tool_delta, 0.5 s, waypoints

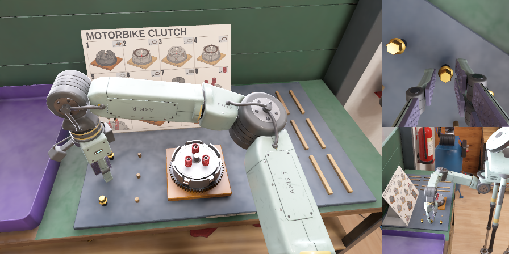R -220 537 364, 0 100 0, -59 0 80, 24. Camera 590, 0 72 69, 100 0 0

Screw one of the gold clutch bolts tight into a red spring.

R500500502500500502485
